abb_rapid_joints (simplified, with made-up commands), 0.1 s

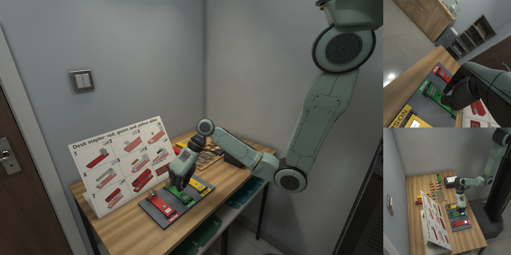R joints -17 1 116 33 -94 -68, 448 234 844, 18 1 -98, -1 100 1, 0, tips 19 43 149, 22 68 150, 8 53 79, -13 50 71. Torso joints 647. Base. Camera -30 630 1383, 66 -63 -41, -70 -71 -2
MoveAbsJ [-17.3,0.5,115.8,33.1,-93.9,-67.7], v10, fine, tool0;
g_MoveTo 0.0;
Set_thumb [18.8,42.6,148.8];
Set_index [21.6,68.5,150.4];
Set_middle [8.2,52.9,79.1];
Set_ring [-13.4,50.3,70.6];
Set_torso [646.8];
Set_base [0.0,0.0,0.0];

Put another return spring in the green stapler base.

MoveAbsJ [-17.7,0.1,114.8,33.4,-92.3,-68.2], v80, fine, tool0;
Set_thumb [19.8,48.7,147.1];
Set_index [22.0,62.5,148.9];
Set_middle [8.1,52.8,78.9];
Set_ring [-13.3,49.4,71.1];
Set_base [-0.1,0.0,0.0];
